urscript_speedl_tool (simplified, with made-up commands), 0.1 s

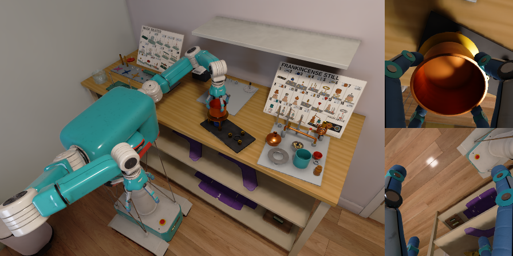R -251 768 458, 0 100 0, 48 0 88, 126, tips 0 -73 123, 72 0 123, 0 72 123, -72 0 123. L 73 782 967, 0 100 1, 95 0 31, 85, tips 0 49 123, 49 0 123, 0 -49 123, -49 0 123. Base. Camera 1798, -5 70 71, 100 8 0

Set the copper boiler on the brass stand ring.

right: speedl(in_tool([0.000, 0.000, 0.000, 0.00, 0.00, 0.00]), a=5)
right: rq_move(0)
right: set_thumb([0.000, 0.000, 0.000])
right: set_index([0.000, 0.000, 0.000])
right: set_middle([0.000, 0.000, 0.000])
right: set_ring([0.000, 0.000, 0.000])
left: speedl(in_tool([0.000, 0.000, 0.019, 0.00, 0.00, 0.00]), a=5)
left: rq_move(113)
left: set_thumb([0.000, 0.000, 0.000])
left: set_index([0.000, 0.010, 0.000])
left: set_middle([0.000, 0.000, 0.000])
left: set_ring([0.000, 0.010, 0.000])
set_base([0.000, 0.000, 0.00])
